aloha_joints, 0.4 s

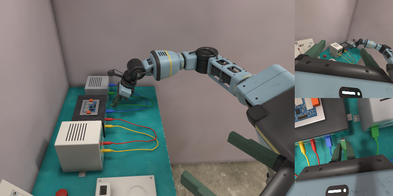R joints 86 86 -60 90 -98 57 12, 527 -608 834, 46 -6 -89, -13 -99 0, 16. L joints 120 43 -51 136 61 -48 -131, 418 10 1207, 48 -87 -7, -88 -48 0, 110. Torso joints 333. Base. Camera 573 180 1469, -20 -77 -61, -98 21 5
[2.093, 0.751, -0.890, 2.382, 1.071, -0.834, -2.295, 1.00, 1.507, 1.504, -1.043, 1.565, -1.704, 1.001, 0.212, 0.14, 0.333, 0.000, 0.000, 0.000]

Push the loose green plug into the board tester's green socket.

[2.093, 0.748, -0.893, 2.376, 1.072, -0.831, -2.299, 1.00, 1.630, 1.422, -1.133, 1.460, -1.715, 1.029, 0.178, 0.00, 0.333, 0.000, 0.000, -0.001]
